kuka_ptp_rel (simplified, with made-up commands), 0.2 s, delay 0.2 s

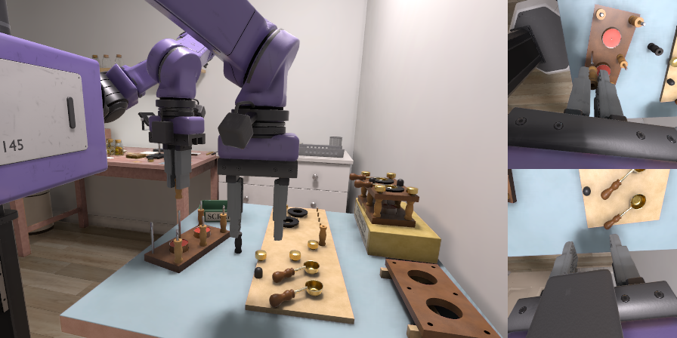R joints 121 26 58 98 -38 -85 -6, 496 -88 116, 0 0 -100, 100 0 0, 45. L joints 130 34 65 130 -41 -83 -3, 330 71 131, 0 0 -100, 93 -37 0, 12. Torso joints 674. Base. Camera 522 -430 263, -9 98 -20, 100 10 2

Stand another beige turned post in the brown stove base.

R: PTP_REL {A1 0.09, A2 0.03, A3 0.00, A4 0.15, A5 -0.02, A6 0.02, A7 0.10}
L: PTP_REL {A1 -1.22, A2 -0.56, A3 -1.29, A4 0.44, A5 -2.87, A6 1.86, A7 0.35}
L: GRIP(7.7)
